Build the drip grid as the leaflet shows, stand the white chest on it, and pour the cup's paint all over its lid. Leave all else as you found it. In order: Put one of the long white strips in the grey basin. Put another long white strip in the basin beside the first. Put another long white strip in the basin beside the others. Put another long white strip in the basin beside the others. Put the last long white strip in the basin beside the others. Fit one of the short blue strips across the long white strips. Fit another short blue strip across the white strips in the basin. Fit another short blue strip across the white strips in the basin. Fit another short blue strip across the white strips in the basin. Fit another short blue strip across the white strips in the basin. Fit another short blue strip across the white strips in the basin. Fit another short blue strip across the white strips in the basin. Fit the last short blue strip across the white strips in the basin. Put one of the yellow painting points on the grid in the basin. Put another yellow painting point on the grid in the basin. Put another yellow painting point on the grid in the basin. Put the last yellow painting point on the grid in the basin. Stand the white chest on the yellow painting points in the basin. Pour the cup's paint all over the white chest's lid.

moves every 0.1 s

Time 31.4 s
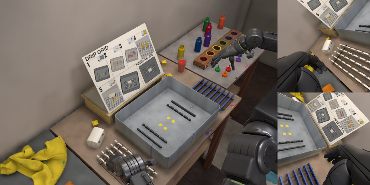C545 R606709500500600500403500525081t513490603i518589604m503590605r489590602l476588586e698672472 L486719365500600499551499414048t513492605i520433606m505430605r492467556l482467550e535683281

L509516532501524500500t500488500i500512500m500512500
L509516532501524500500t500490500i500511500m500512500
L509516532501523500500t500490500i500506500m500511500
L508516531501523500500t500497500i500504500m500505500e472489522
L507516530501523500500t500496500m500504500
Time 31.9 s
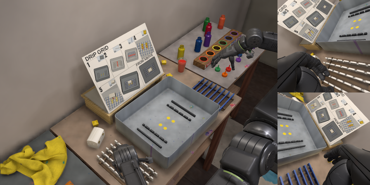C545 R606709500500600500403500525081t513490603i518589604m503590605r489590602l476588586e698672472 L490727379500600499518499402018t513477605i520446606m505446605r492467556l482467550e522673289

L508516531501523500500t500498499i500503499m500502499
L509516532501523500500t501490497i500506498m500506498r500499498l500500499
L509516533500524500500t500499500i500501500m500501500r500499500l501500500
L509516533500524500500t500494498i500503499m500503499r500499499l500500499
L509515532500524500500t499503501i500497501m500497501r500500501l500500501
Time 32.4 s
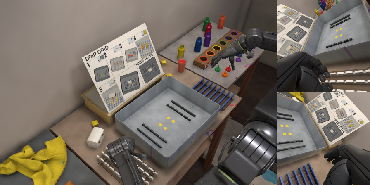C545 R606709500500600500403500525081t513490603i518589604m503590605r489590602l476588586e698672472 L493734392500600499484499401010t513472604i520450605m505450605r492466555l482467550e518689303

L508515528501523500500
L507516525501523500500
L507520523501523500500e491510535
L507527520500522501500e489503533
L504537515500521501500e492503530
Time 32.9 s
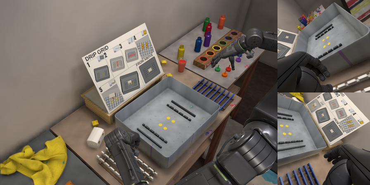C545 R606709500500600500403500525081t513490603i518589604m503590605r489590602l476588586e698672472 L496743404501600500451500413014t512474604i520448605m505447605r492466556l482467551e515696319

L503541508500519501500e496507528
L501537503500516500500e498506522
L501526500501511500500e498502515
L500514499501506500500
hold
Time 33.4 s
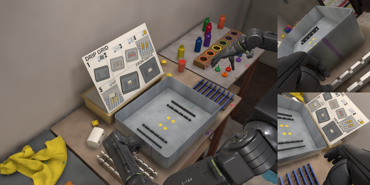C545 R606709500500600500403500525081t513490603i518589604m503590605r489590602l476588586e698672472 L496756406501600500434500425014t512474604i520448605m505447605r492466556l482467551e514698328

hold
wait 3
L501499499
L501499498
hold
hold
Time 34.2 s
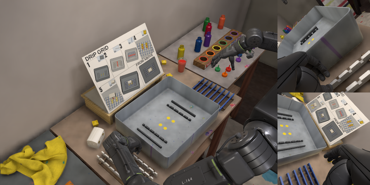C545 R606709500500600500403500525081t513490603i518589604m503590605r489590602l476588586e698672472 L496757406500600500433501426014t512474604i520448605m505447605r492466556l482467551e514698327

hold
L501506499
L501513499
L502518499
L501517499
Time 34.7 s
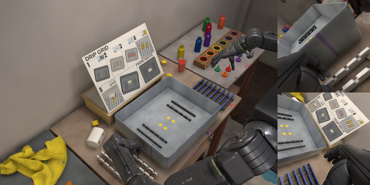C545 R606709500500600500403500525081t513490603i518589604m503590605r489590602l476588586e698672472 L497761406501600500433501426014t512474604i520448605m505447605r492466556l482467551e515699328

L501511499
hold
hold
Lt500498500i500503500m500503500
Lt500496500i500505500m500505500
Li500505500
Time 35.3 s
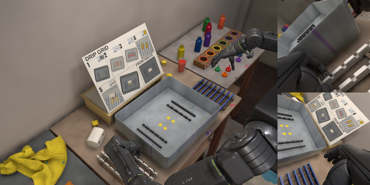C545 R606709500500600500403500525081t513490603i518589604m503590605r489590602l476588586e698672472 L497763406500600500433501426010t512472604i520450605m505449605r492466556l482467551e515700329

Lt500497500i500505500m500505500
Lt500497501i500506500m500505500
Lt500497501i500502500m500505500
Lt500498499i500502499m500501499l501500499
L500500499t501493497i499504498m500502498r500500498l501500498
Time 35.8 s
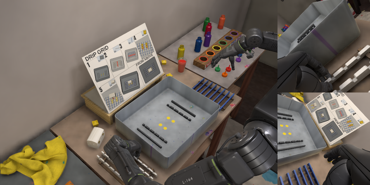C545 R606709500500600500403500525081t513490603i518589604m503590605r489590602l476588586e698672472 L497763406500600500433501426004t512470605i520454606m506454606r492466556l482467550e515700329

L500499499t501491496i499505498m499503497
L500490499t501492497r500500497l501500498
L500480499t501492498i499506498m499505498l501500498
L500467499500498500500r500500498
L500458500500496500500r500500498l500500498
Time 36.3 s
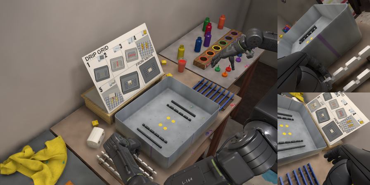C545 R606709500500600500403500525081t513490603i518589604m503590605r489590602l476588586e698672472 L497758406500600500433500426002t513469604i521455606m505454605r492466553l483467547e514698327

L500446500500493500500
L502440502500490500500t501491497r500500498l500500498
L506444509500486500500
L509455518500483500500r500500498l500500498
L512472526500480499500
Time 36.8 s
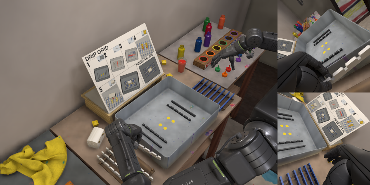C545 R606709500500600500403500525081t513490603i518589604m503590605r489590602l476588586e698672472 L498737408500600500444500417002t512469604i521455606m505454605r492466550l482467545e511691322

L514485532500479499500r500500498l500499498
L516494536500477499500
L519498539501477500500
L520499541501476500500i498506498r500499499l500499499
L520499542501476500500
